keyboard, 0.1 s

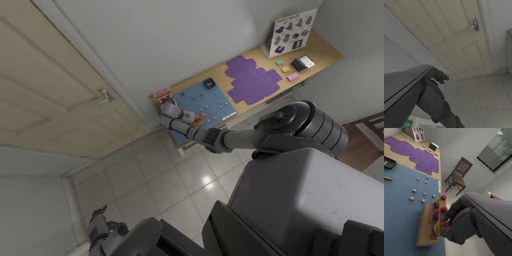R -19 877 351, -1 100 0, 100 1 3, 10, tips 15 34 124, 22 60 125, 5 58 125, -12 43 56, -28 40 51. L -347 696 -182, 0 100 0, 86 0 -51, 96, tips 15 12 123, 26 -105 124, 5 -106 125, -16 -106 122, -40 -102 103. Base. Camera 1861, 0 95 32, 100 0 0

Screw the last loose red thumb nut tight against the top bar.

R> w1 e5 x10 thumb -1 -1 0 index 0 1 0
